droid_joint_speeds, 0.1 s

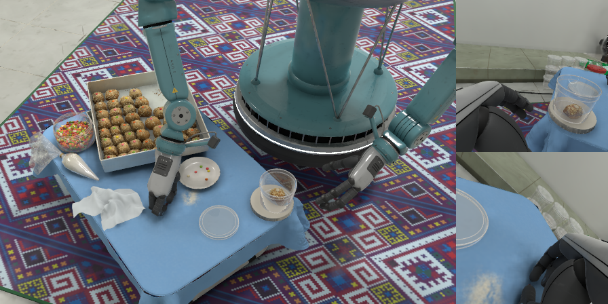R joints 48 23 -84 43 -33 -29 120, 511 -266 -4, 2 -3 -100, 99 -12 3, 2, tips 18 34 106, 18 59 108, 7 43 74. L joints 23 18 -57 47 21 27 58, 375 75 38, 3 -75 -66, -100 -4 0, 92, tips 15 7 124, 21 -100 125, 4 -100 125. Torso joints 25. Camera 1102 39 851, -67 -18 -72, -28 96 2

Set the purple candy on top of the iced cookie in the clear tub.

[0.01, 0.09, -0.01, 0.18, 0.12, -0.08, -0.12, 0.98, 0.000, 0.000, 0.000, 0.000, 0.000, 0.000, 0.000, 0.000, 0.000, 0.00, 0.00, 0.00, 0.01, 0.00, 0.00, 0.00, 0.04, 0.000, 0.000, 0.000, 0.000, 0.000, 0.000, 0.000, 0.000, 0.000, -0.001]
